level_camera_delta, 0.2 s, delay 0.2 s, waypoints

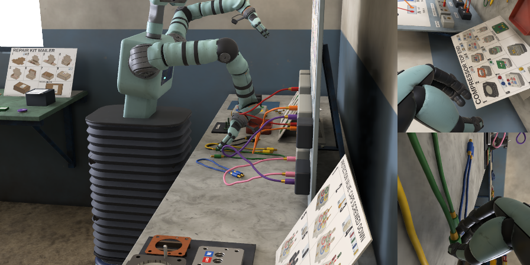R 77 630 1963, -63 77 0, -14 -12 -98, 9, tips 12 29 104, 18 51 106, 4 49 105. L 310 273 2602, 61 79 10, -16 0 99, 27, tips 13 -19 104, 18 -59 105, 3 -59 105. Base. Camera 659, 0 28 96, 100 2 0

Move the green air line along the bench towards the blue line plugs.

R495448494500500500491t502516494i499488496m501495498 L499499500500500500501t500502500i500500500m500500500 B500500500
